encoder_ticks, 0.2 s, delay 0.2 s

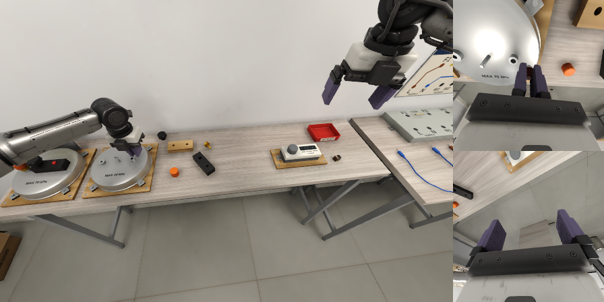R joints 123 28 -111 68 -61 97 -144, 609 -213 368, 0 0 -100, 0 -100 0, 94. L joints 99 57 -107 87 95 -80 38, 563 409 105, 0 0 -100, 17 -99 0, 11. Torso joints 298. Base. Camera 235 13 591, 62 10 -78, 16 -99 0
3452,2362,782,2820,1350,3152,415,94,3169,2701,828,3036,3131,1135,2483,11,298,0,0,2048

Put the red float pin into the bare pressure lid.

3451,2362,781,2819,1350,3152,415,94,3169,2738,831,3033,3125,1128,2445,8,298,0,0,2048
